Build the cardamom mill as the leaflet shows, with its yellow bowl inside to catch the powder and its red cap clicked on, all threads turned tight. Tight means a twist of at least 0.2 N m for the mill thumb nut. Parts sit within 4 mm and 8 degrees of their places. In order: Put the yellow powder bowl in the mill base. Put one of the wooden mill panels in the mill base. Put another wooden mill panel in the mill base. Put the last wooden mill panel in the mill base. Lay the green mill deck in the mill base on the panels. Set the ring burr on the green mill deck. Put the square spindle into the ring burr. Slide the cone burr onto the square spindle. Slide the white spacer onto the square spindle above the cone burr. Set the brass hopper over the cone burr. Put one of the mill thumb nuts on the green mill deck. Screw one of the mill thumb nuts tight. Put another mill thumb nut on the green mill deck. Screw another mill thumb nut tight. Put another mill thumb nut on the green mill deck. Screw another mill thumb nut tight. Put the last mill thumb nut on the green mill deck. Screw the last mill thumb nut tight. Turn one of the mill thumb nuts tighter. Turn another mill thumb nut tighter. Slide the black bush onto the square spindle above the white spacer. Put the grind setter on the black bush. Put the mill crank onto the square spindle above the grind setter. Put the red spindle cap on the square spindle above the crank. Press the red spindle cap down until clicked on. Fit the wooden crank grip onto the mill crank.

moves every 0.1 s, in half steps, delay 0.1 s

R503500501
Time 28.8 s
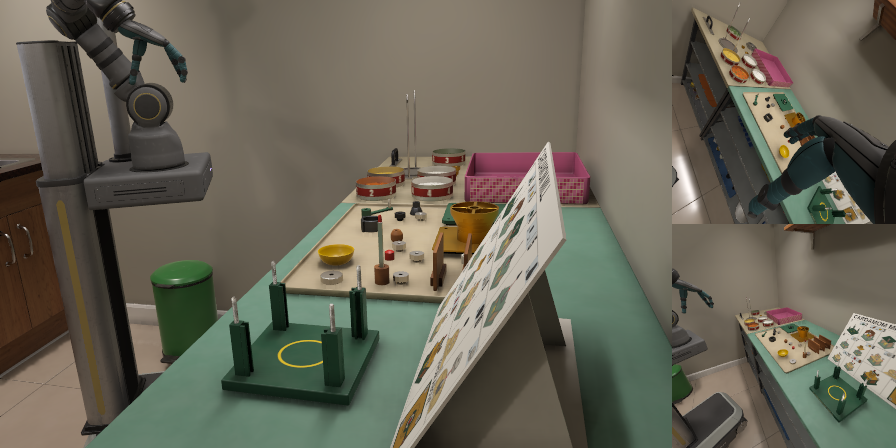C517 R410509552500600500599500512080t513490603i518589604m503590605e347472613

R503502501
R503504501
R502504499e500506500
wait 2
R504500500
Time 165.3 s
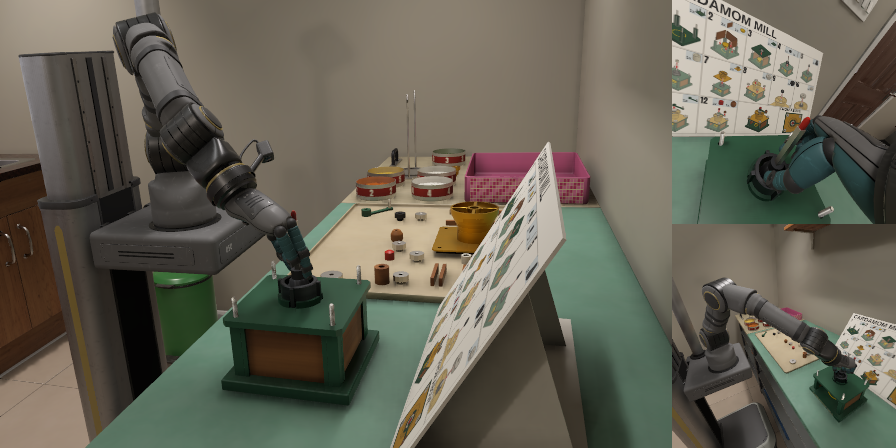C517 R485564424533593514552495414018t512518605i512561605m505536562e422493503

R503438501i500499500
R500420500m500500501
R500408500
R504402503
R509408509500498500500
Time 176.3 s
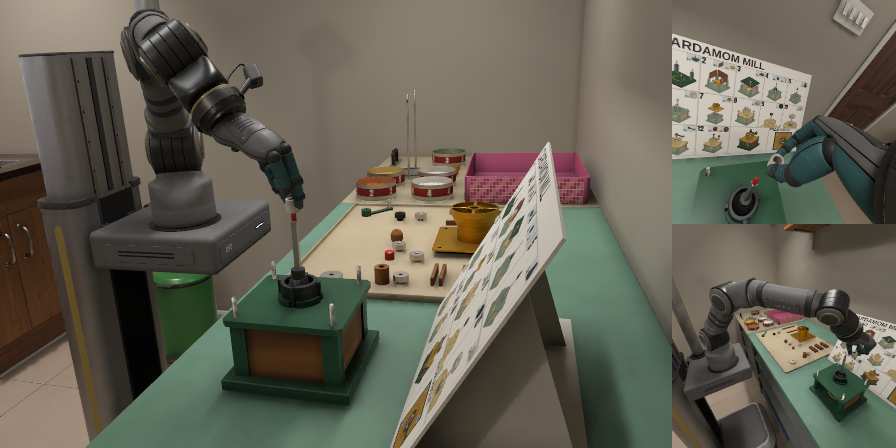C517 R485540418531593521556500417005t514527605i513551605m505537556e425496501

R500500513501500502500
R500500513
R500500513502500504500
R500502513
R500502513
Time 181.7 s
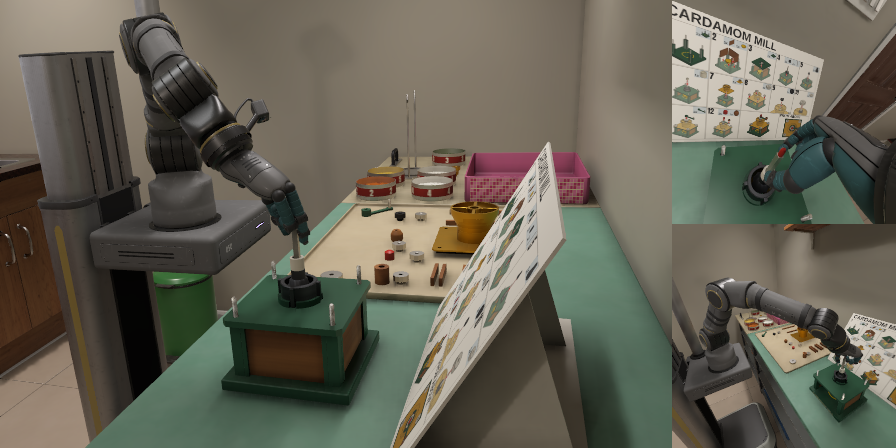C517 R484551424528593523556503417017t512518604i513560605m505536562e424493504

R502458499
R502476499
hold
hold
hold
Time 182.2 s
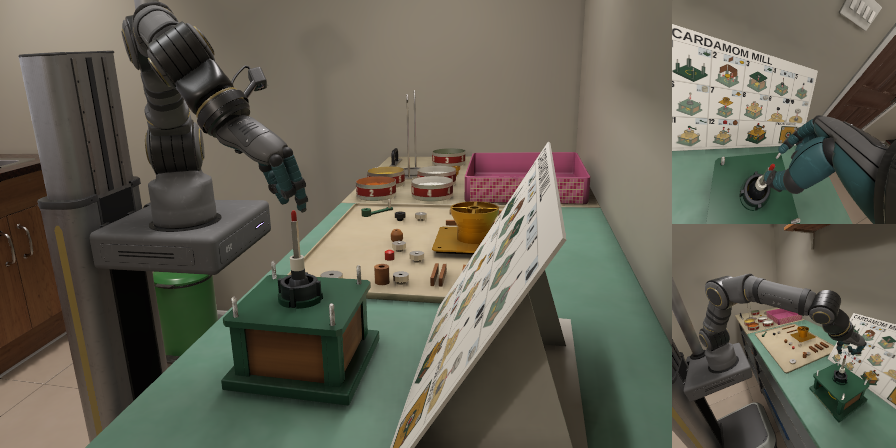C517 R484542424528593523556503417017t512518604i513560605m505536562e425492506

hold
Rt500497501i500504501m500500504
Rt500488502i500514502m499504519
Rt500479501i503522501m498523537
Rt501476498i506521499m499544538
Rt501482497i505516497m501545524
Ri504508498m502535508
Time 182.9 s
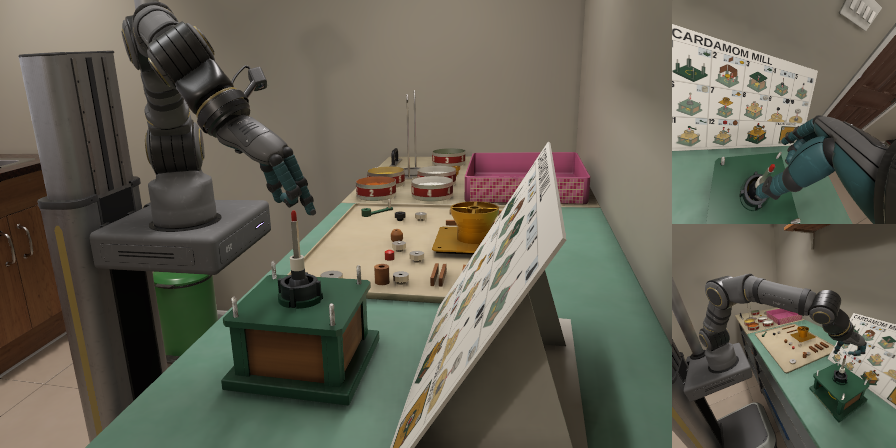C517 R484542424528593523556503417055t512500606i516581607m504554598e425492506

hold
hold
R508498512498500501500t500505501i501498501m500499500
R520496526t500511501i501493501m500492500
R534496546497500504500t500515501i500488501m500489500
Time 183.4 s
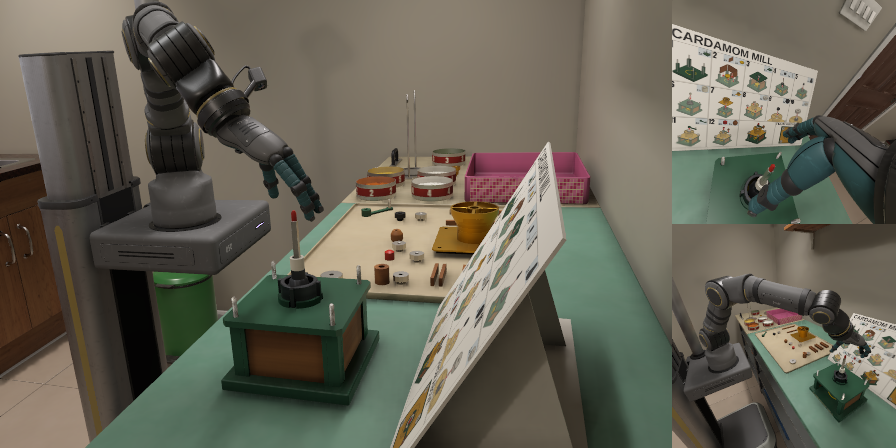C517 R485542424528593522556503417080t513491604i520588605m506588606e425492506

R545500558496500504500t500512500i500489500m500489499
R556502577495498507500t499510500i500490500m500489500
R567506589495498507500t499511500i500490500m500488500
R573510597495498507500t500506500i500489500m500488500
R574514599494500505500t500505500i500495500m500495500
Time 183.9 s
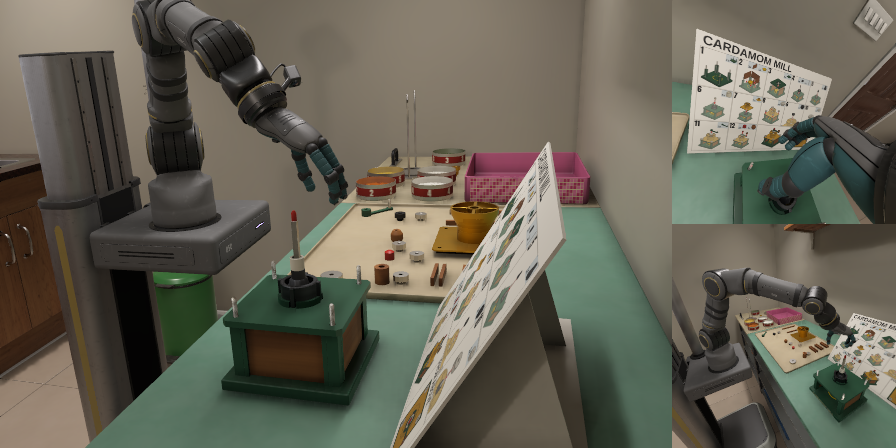C517 R495542438524595519556502417050t512509605i520572606m506572606e427486516

R574516599494500505500t500503500i500495500m500496500
R575518601493500508500i500499499m500498499
R575520601493498508500t500501500i500498500m500498500
R574522599493498508500t500502500i500498500m500498500
R573524597494500505500t500501500i500499500m500500501
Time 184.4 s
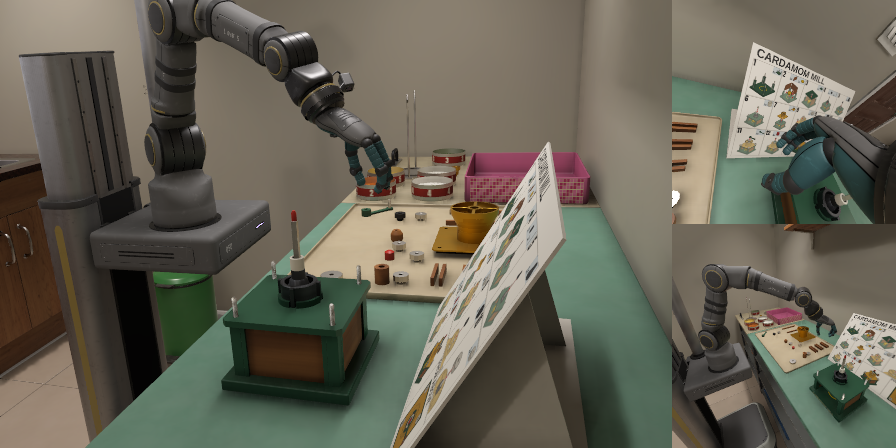C517 R510546459520597514556501417037t512515605i520564605m505564605e432482527

R574524599494500505500m500501500
R574524599495500507500m500501500
R574524599495500507500
R573526597495500507500e543514514
R573526597492500506500t500499500e547518514
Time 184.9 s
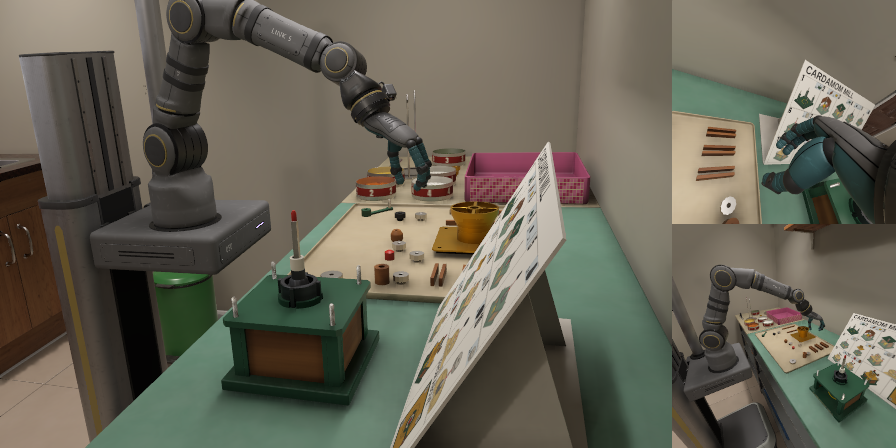C517 R529552484513599509557500418035t513516605i520563605m505564606e439482534

R573528596492500506500
R573528597492498506500
R573530597494498505500
R573532596494500505500
R572536594494500505500
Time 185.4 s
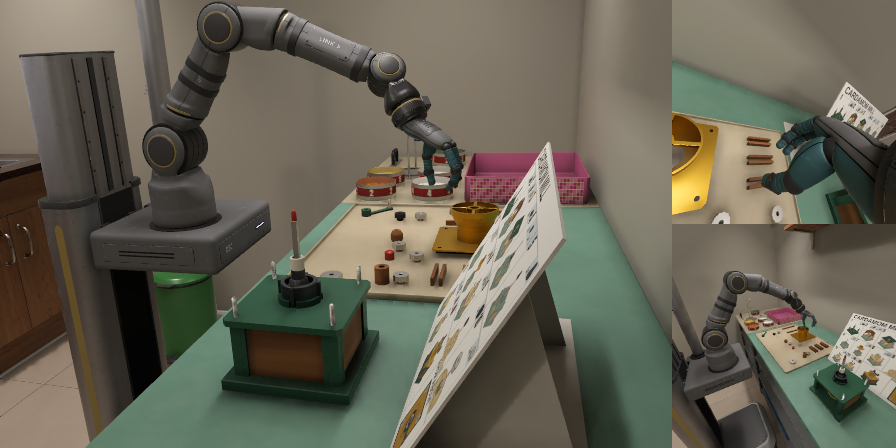C517 R546559507508600503557498418036t512515605i520563605m505564606e451488538

R569538593495500507500
R561538581494498505500
R550534569496498504500
R537526551
R527520536496500502500
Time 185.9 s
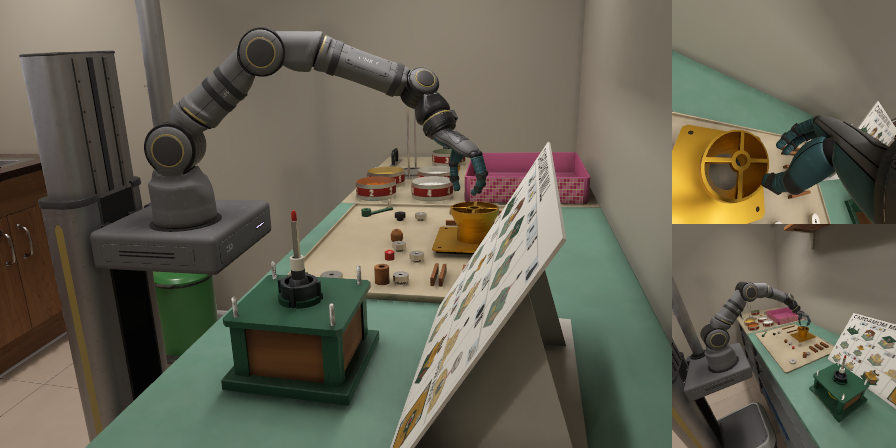C517 R561567527503600498558497418036t512515605i520563605m505564606e466500545

R516512519498500501500
hold
hold
hold
hold
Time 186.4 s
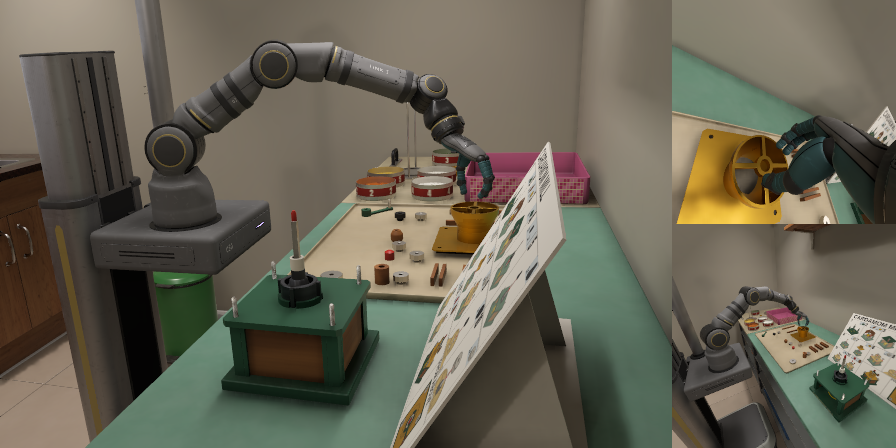C517 R564570532502600497558496419036t512515605i520563605m505564606e470505548

hold
R499498498
R498498496
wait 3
R499508498
R502518499
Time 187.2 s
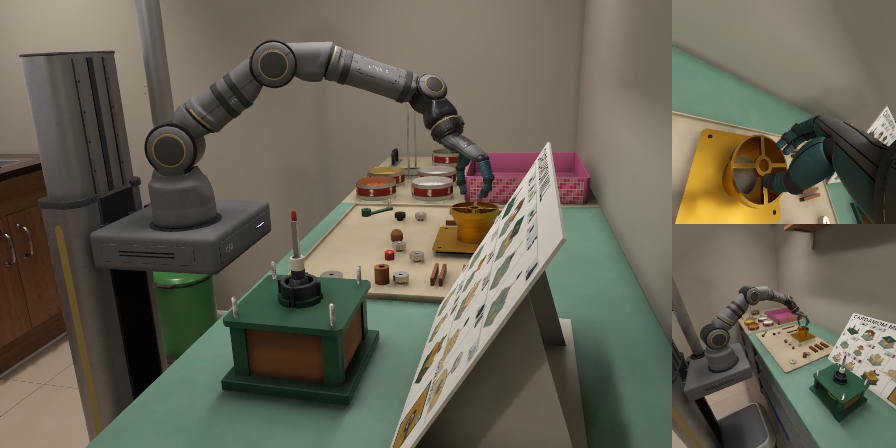C517 R564570531502600497558496419036t512515605i520563605m505564606e470505547

R504532498
R504538498
R501536497
R499528498
R499516498
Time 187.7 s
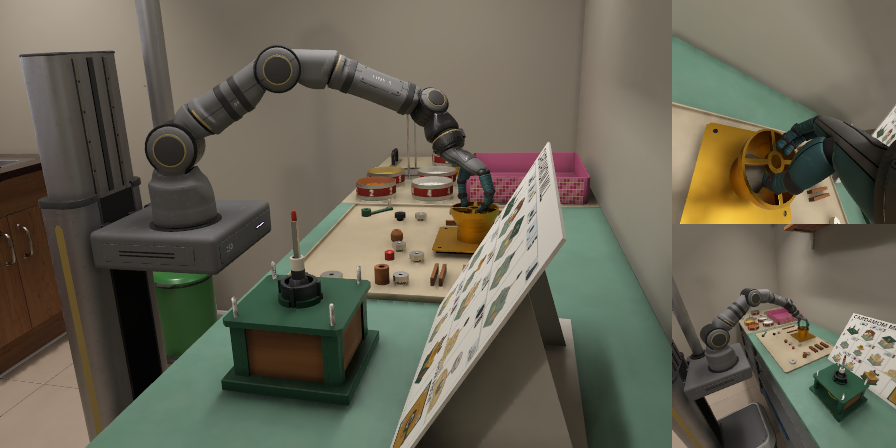C517 R565577531502600497558496419036t512515605i520563605m505564606e471507548

hold
hold
Rt500504500i500497500m500497500
Rt500506500i500495500m500494500
hold
Rt500505500i500501500m500494500
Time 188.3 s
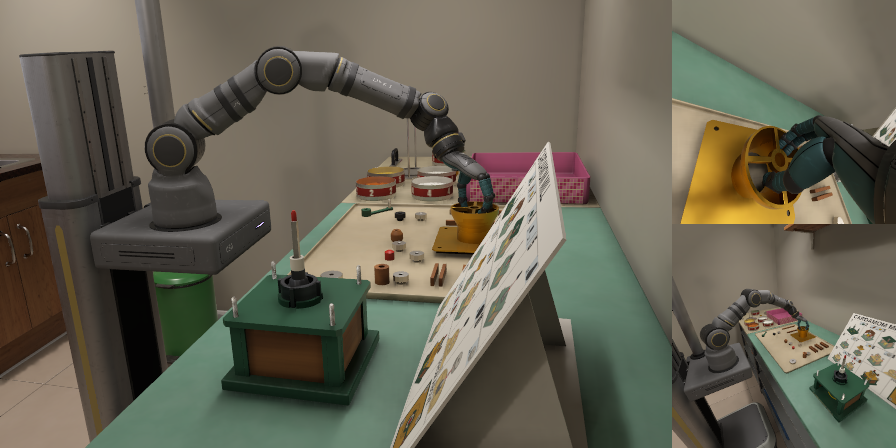C517 R565579531502600497558496419032t513517605i520562605m505562606e472508548

Rt500505500m500494500
Rt500501500m500494500
Rt500504499i500497500m500498499
Rt501514496i499492499m499494497
Rt503524492i499488498m499490495
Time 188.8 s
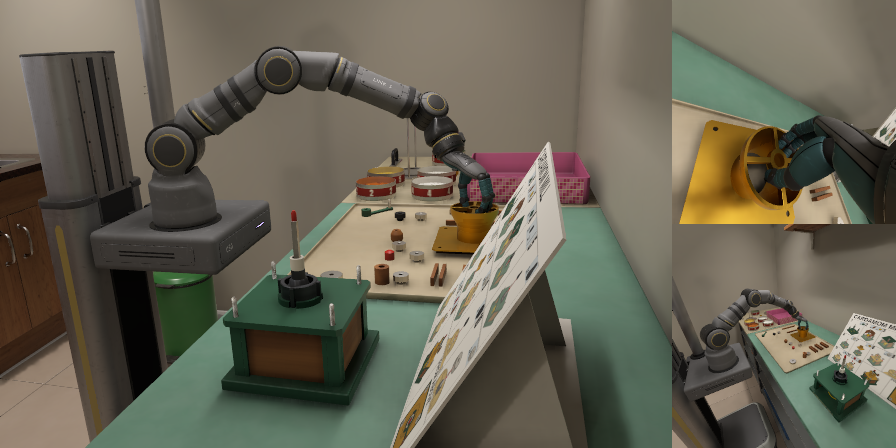C517 R565579531502600497558496419025t512521605i520561605m506556606e472508548

Rt503526490i499488497m499488494
Ri499488497m500487495
Rt503525491
Rm499486495
Rt503524491i500490497m498486494
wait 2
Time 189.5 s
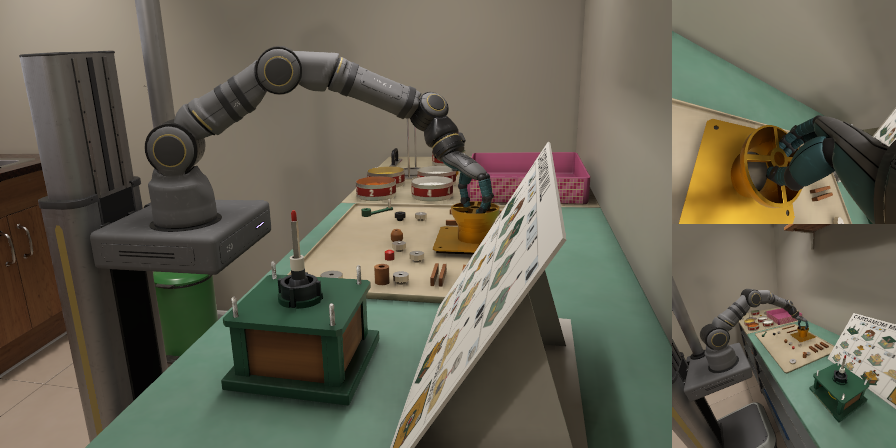C517 R565579531502600497558496419020t512524604i519557605m506556605e472508548

R499494498
R499488498
R499482498
R498472496
R493460490
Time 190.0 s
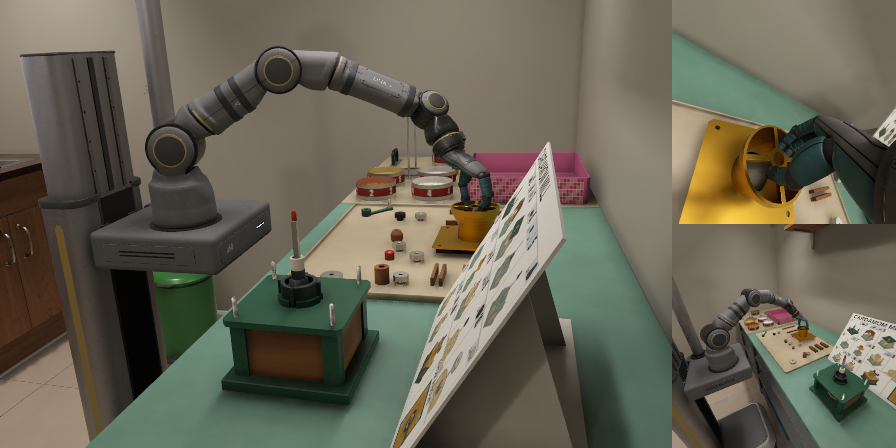C517 R565578531502600497558496419020t513524604i519557605m505555605e472507548

R485446479
R475440463
R463436449
R453434432
R444432420
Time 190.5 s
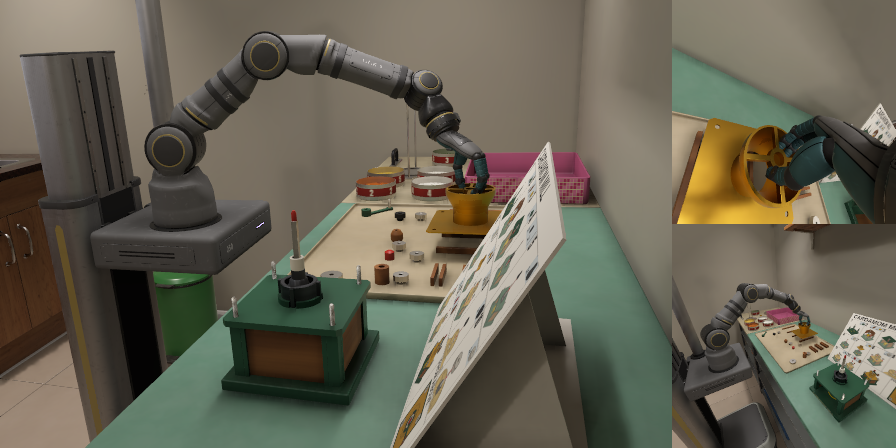C517 R560566524502600497558496419020t513524604i519557605m505555605e467501545

R437434411
R434436408
R433438406
R432438404
R434440403
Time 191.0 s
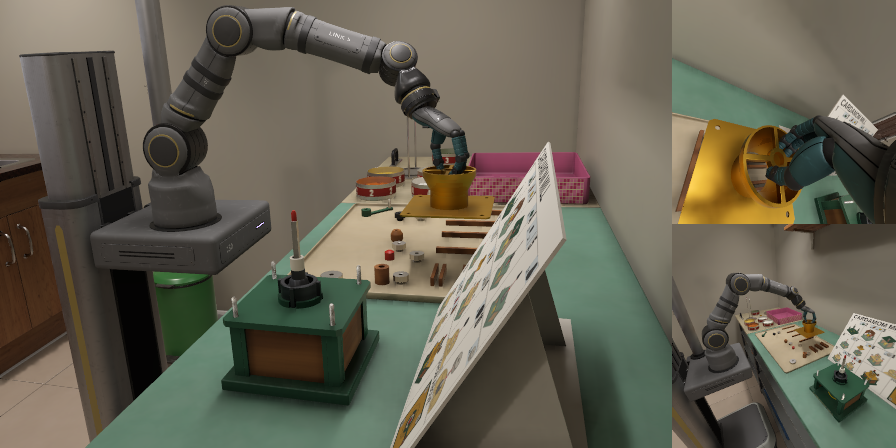C517 R546552504502600497558496419020t513524604i519557605m505555605e453489539

R432442404500502500500
R432444404
R431446403
R433446402
R433448402
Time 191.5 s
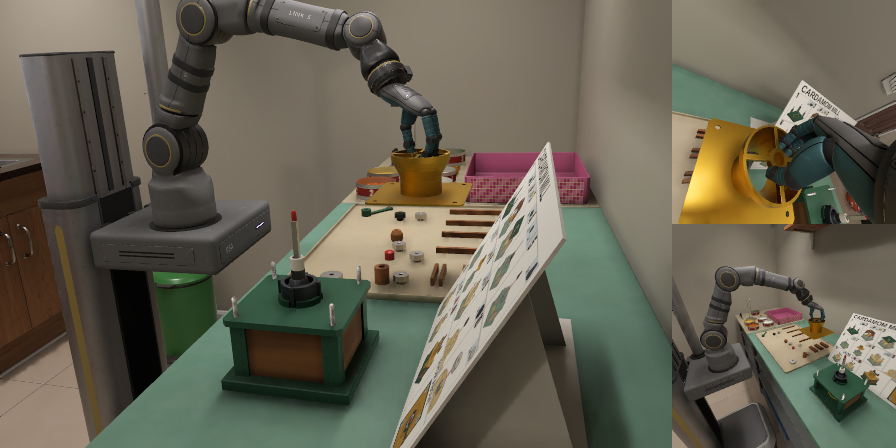C517 R530540481502600497557496418020t513524604i519557605m505555605e442483535

R431448403
R430450401
R430452401
R429454399
R429458399
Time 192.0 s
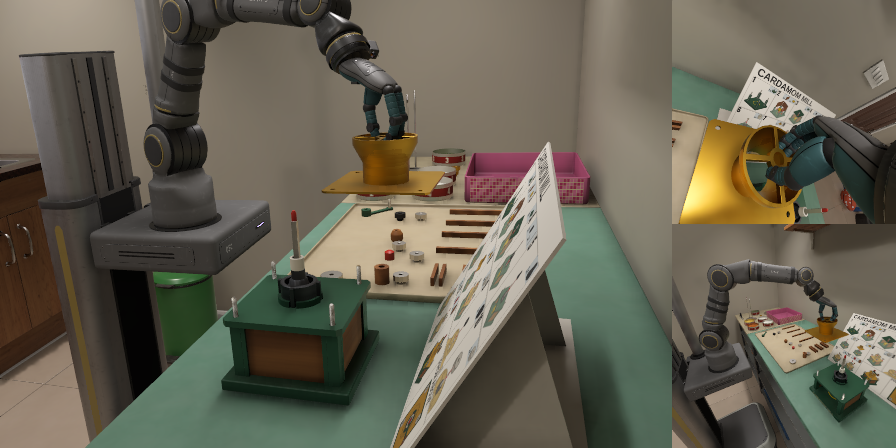C517 R514529459502600497557496418020t513524604i519557605m505555605e436482531

R429458399500502500500
R429464399t501524491
R429468399e492520444
R430482401
R432494404
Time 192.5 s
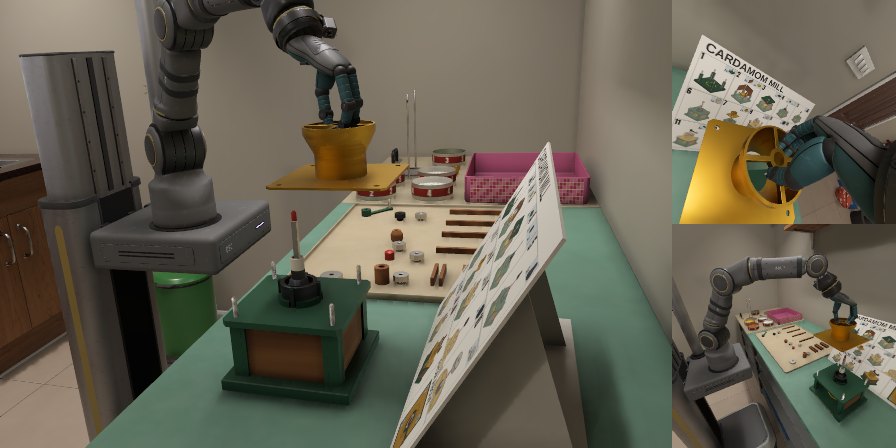C517 R498522435502600497557497418020t512524604i519557605m505555605e434485521

R441504418
R451510433
R464514451
R477514467
R489508483
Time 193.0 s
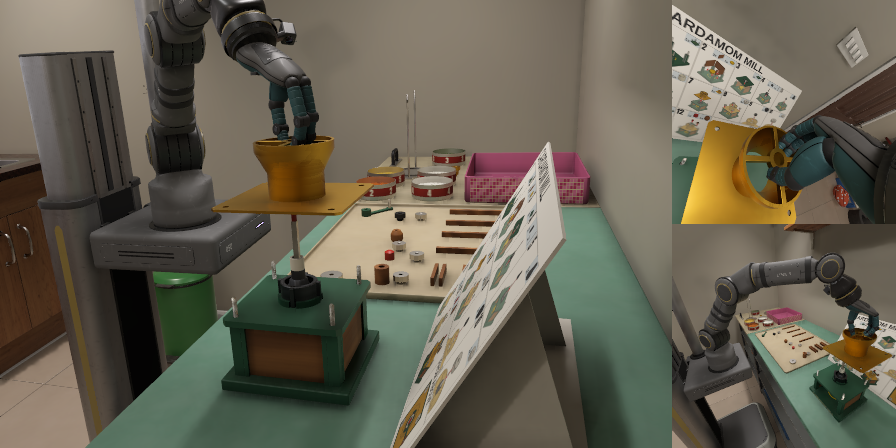C517 R486524419502600497557497418020t511524604i519557605m505555605e433491509

hold
hold
R501496502
hold
hold
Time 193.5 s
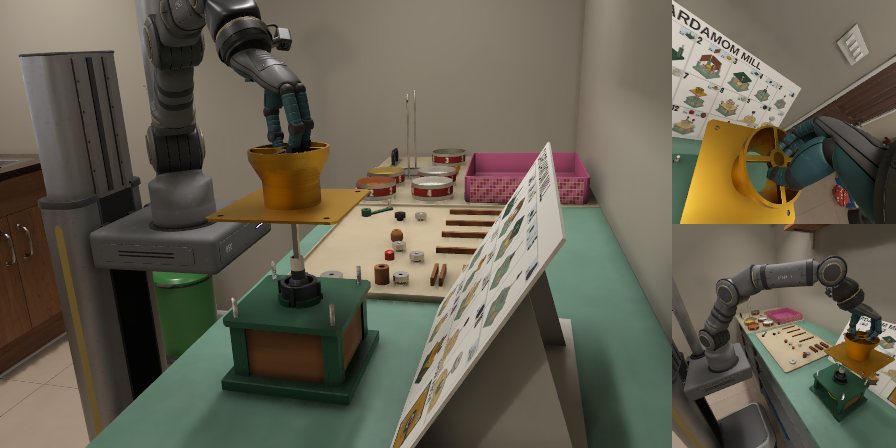C517 R485525417502600497557497418020t511524604i519557605m505555605e433492507

hold
R499496503
R500496504t504524491
hold
hold
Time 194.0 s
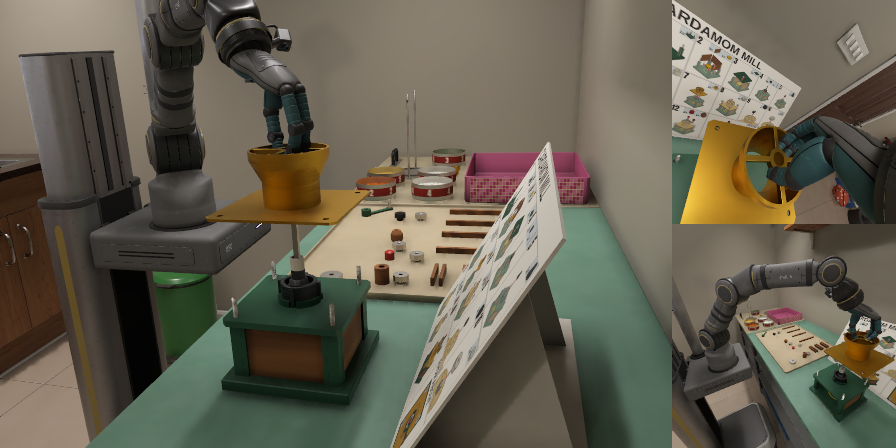C517 R485526417502600497557497418020t512524604i519557605m505555605e433492508

R501494502
hold
hold
R498504510
R498514519502498499500
